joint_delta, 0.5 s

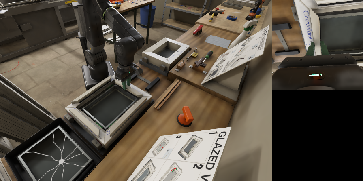R joints -23 18 93 0 68 -7, 460 97 950, 1 1 -100, 49 -87 0, 21. Torso joints 344. Base. Camera 956 -68 1458, -63 28 -72, 38 93 4

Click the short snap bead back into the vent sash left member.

R499504508500496500479 B500500500
